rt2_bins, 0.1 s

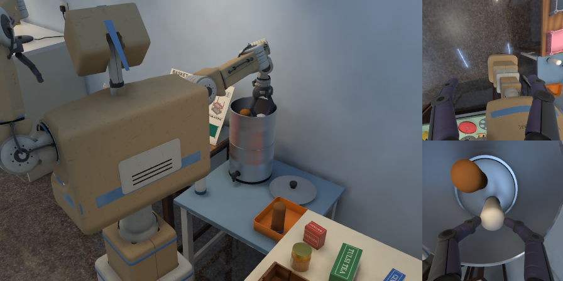R 166 -751 326, 0 0 -100, -35 -94 0, 40, tips 0 -29 146, 0 28 147. L 379 155 659, 0 0 -100, 0 -100 0, 126, tips 0 75 146, 0 -74 147. Base. Camera -886 450 1145, 65 -56 -51, -65 -76 0

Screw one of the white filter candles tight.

0 127 128 128 128 129 149 158 128 126 128 128 130 128 128 128 128 128 128 128 0 128 128 128 128 128 128 128 128 128
